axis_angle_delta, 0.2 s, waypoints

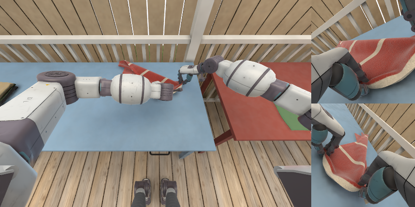R 710 -189 875, 6 8 -100, 62 78 9, 0, tips 19 45 153, 30 64 155, 5 64 155. L 632 -11 824, 9 4 -99, -91 -41 -10, 0, tips 21 -44 154, 31 -64 155, 6 -61 155. Base. Head 0 58. Camera 135 0 1503, 53 0 -85, 0 -100 0

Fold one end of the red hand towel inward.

right position: 0.2 0.2 1.1; rotation: 0.43 -0.45 -0.78 1.9; thumb: 0.6 3.7 -1.7; index: -0.2 -2.5 -1.2; middle: 0.2 -1.3 -0.7
left position: 0.4 0.7 1.5; rotation: 0.28 -0.60 -0.75 1.6; thumb: 0.5 -3.9 -1.7; index: -0.3 2.4 -1.2; middle: 0.1 1.3 -0.7
base: 0.0 0.0 0.0
head: 0.1 0.0
